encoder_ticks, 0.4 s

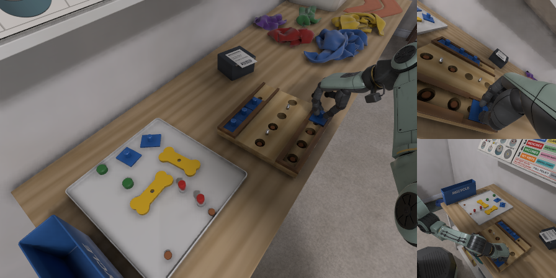R joints 61 34 73 29 -84 -51, 491 -520 58, 0 0 -100, 99 -13 0, 9, tips 19 41 149, 31 68 150, 8 70 150, -13 51 70. Torso joints 609. Base. Camera 362 101 573, 47 -42 -78, -69 -72 -3
2746,2434,2874,2382,1098,1466,9,19,41,149,31,68,150,8,70,150,-13,51,70,609,0,0,2048

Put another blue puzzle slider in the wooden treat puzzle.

2721,2342,3030,2370,1052,1518,0,21,48,147,30,64,149,8,67,148,-13,51,70,609,0,0,2048
